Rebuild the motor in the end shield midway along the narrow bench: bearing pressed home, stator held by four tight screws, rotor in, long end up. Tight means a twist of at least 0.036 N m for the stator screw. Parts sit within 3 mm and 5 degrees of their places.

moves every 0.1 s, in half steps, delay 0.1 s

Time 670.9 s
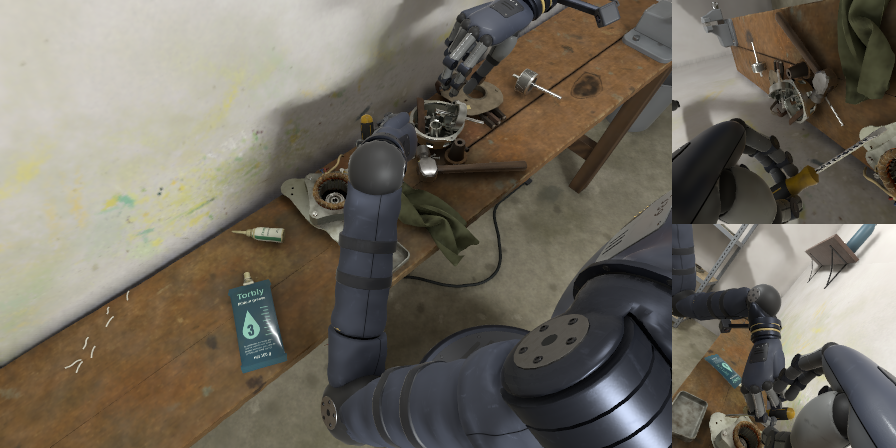C558 R548627392458587473428450452034t515522624i524571625m506572626r490540566l478539559e659575418 L509654385453559566413481455016t514470624i524439626m507438625r490459561l478459555e503664283

R550498531496512495500e562532478 L503510538480484474500
R521498513e527514491 L501510537480484474500e492478553
R503500501499500498500 L498510536481484476500e478470546
L498510536481484476500e477468543
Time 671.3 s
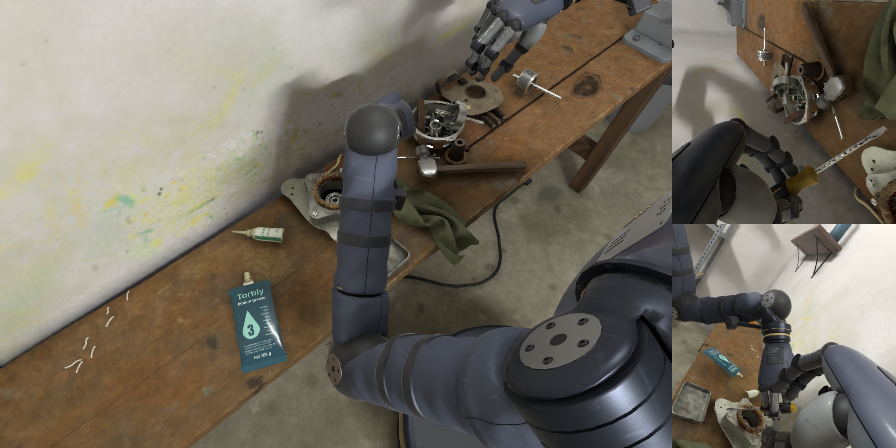C558 R554627396458587474424451457034t515522624i524571625m506572626r490540566l478539559e667580415 L510657393459576550416490447016t514470624i524439626m507438625r490459561l478459555e502660294

R498500501 L501510537481484476500e479466544
L503510538481484476500e481466543
L503512538480484474500e484466539
L501512537480484474500e486464539
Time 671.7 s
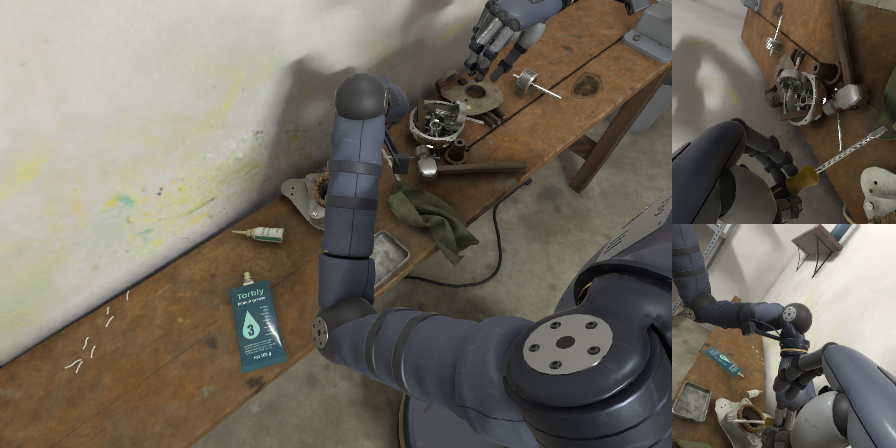C558 R554627397459587473424451457034t515522624i524571625m506572626r490540566l478539559e667580416 L511660400470590533422496438016t514470624i524439626m507438625r490459561l478459555e498653304

L498516536481482476500e489466535
L499520538483482475500e491468534
L501530537483484475500e502474534
L500540535482484477500e514484533
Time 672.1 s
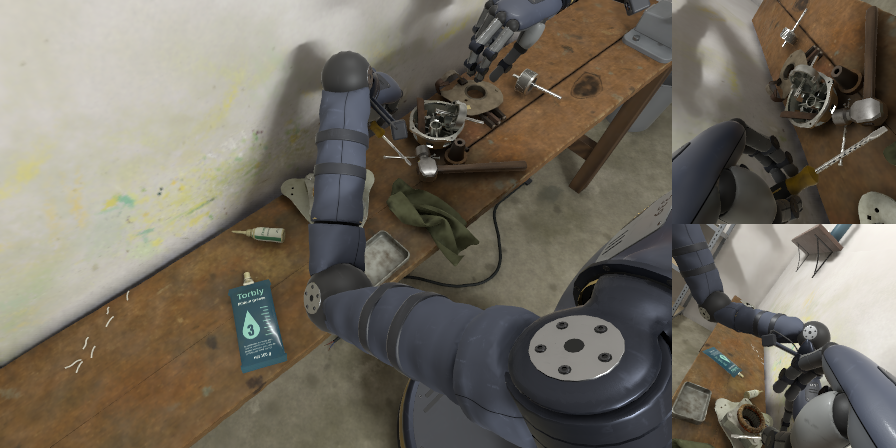C558 R554627397459587473424451457034t515522624i524571625m506572626r490540566l478539559e667580416 L511665408484597516430501428016t514470624i524439626m507438625r490459561l478459555e497646312

L499550529485486480500
L500554520490492487500t501495499
L499554509495496493500
L501552502
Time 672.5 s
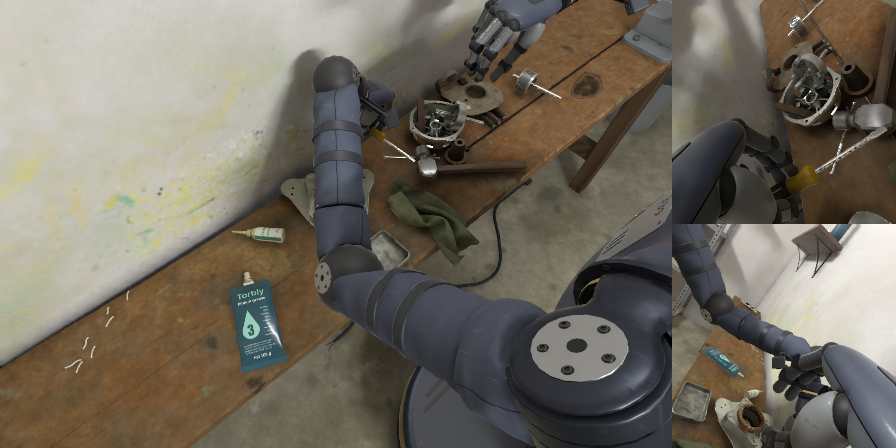C558 R554627397459587473424451457034t515522624i524571625m506572626r490540566l478539559e667580416 L511676412494600506436501423016t515470624i524439626m507438625r490459561l478459555e501646316

L500552500
L500552500
L500550500
L500546500
